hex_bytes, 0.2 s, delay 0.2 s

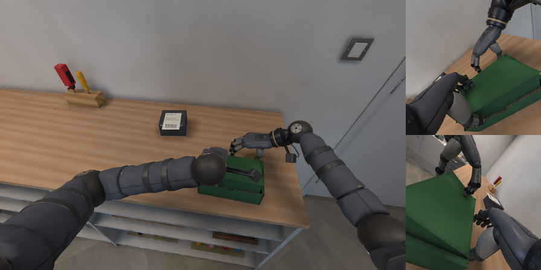R 156 562 439, -25 97 5, -93 -25 27, 70, tips 15 4 124, 21 89 125, 4 89 125, -13 90 122, -27 88 110. L 54 517 348, 2 99 10, -20 10 -97, 72, tips 15 -3 124, 21 -88 125, 4 -91 125, -12 -84 121, -27 -85 109. Base. Camera 618, 0 71 71, 100 0 0

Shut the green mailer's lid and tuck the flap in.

80080080080080080046280080080080080080080080080080080080080080080080583A8286E88058143978008008008008008008008008008027EA8007FF7E5800800800800
